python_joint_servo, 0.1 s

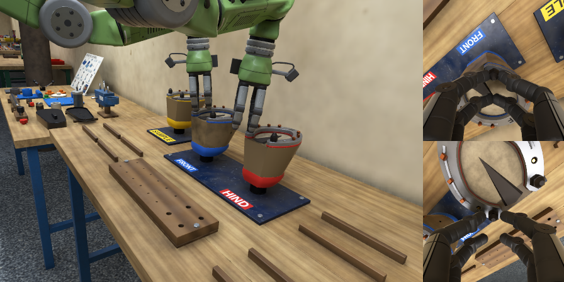R joints -15 -3 70 33 139 130 -81, 513 -61 167, -8 8 -99, -65 -76 0, 18, tips 18 -17 147, 18 17 147, -18 16 147, -18 -16 147. L joints -6 -8 58 58 49 -127 -76, 534 132 164, 9 -7 -99, 63 78 0, 7, tips 19 12 146, 18 -11 146, -18 -6 143, -18 5 143. Torso joints 816. Base. Camera 58 -527 346, 58 74 -33, 80 -60 6
right.servo_j([-0.255, -0.056, 1.222, 0.577, 2.421, 2.264, -1.410])
right.gripper.move(0.018)
right.move_thumb(0.018, -0.017, 0.147)
right.move_index(0.018, 0.017, 0.147)
right.move_middle(-0.018, 0.016, 0.147)
right.move_ring(-0.018, -0.016, 0.147)
left.servo_j([-0.112, -0.141, 1.017, 1.005, 0.852, -2.221, -1.330])
left.gripper.move(0.007)
left.move_thumb(0.019, 0.012, 0.146)
left.move_index(0.018, -0.011, 0.146)
left.move_middle(-0.018, -0.006, 0.143)
left.move_ring(-0.018, 0.005, 0.143)
torso.move(0.816)
base.move(0.000, 0.000, 0.000)

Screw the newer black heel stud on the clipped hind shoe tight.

right.servo_j([-0.256, -0.059, 1.220, 0.581, 2.423, 2.261, -1.406])
right.gripper.move(0.013)
right.move_thumb(0.018, -0.015, 0.147)
right.move_index(0.018, 0.014, 0.147)
right.move_middle(-0.018, 0.014, 0.147)
right.move_ring(-0.018, -0.014, 0.147)
left.servo_j([-0.109, -0.134, 1.012, 1.001, 0.874, -2.241, -1.395])
left.gripper.move(0.000)
left.move_thumb(0.019, -0.021, 0.124)
left.move_index(0.018, 0.032, 0.112)
left.move_middle(-0.018, 0.031, 0.115)
left.move_ring(-0.018, -0.031, 0.115)
